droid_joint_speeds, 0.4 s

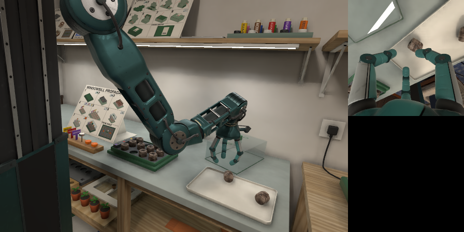R joints -39 28 86 28 -86 139, 428 350 85, 0 -1 -100, -7 -100 1, 49, tips 0 -33 153, 29 17 152, -29 17 153. Torso joints 727. Base. Camera 289 -395 421, -9 97 -24, 99 12 7

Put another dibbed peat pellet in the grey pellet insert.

[0.09, 0.02, -0.25, 0.06, 0.18, -0.17, 0.67, 0.000, 0.000, 0.000, 0.000, 0.000, 0.000, 0.000, 0.000, 0.000, 0.000, 0.000, 0.000, 0.000]
